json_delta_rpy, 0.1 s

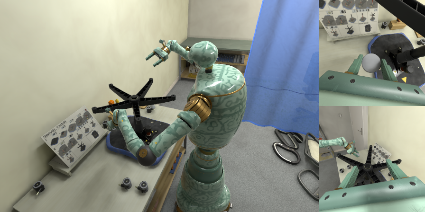R 491 -170 1299, 51 78 -37, 86 -43 27, 81. L 578 262 1001, 57 -26 -78, -43 -90 -2, 51. Base. Camera -70 916 1745, 35 -74 -57, -92 -40 -5

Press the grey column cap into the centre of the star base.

{"left": {"position": {"x": 0.8, "y": -22.5, "z": 17.5}, "rotation": {"roll": -0.4, "pitch": -0.4, "yaw": -4.4}, "grip": 0.38}}
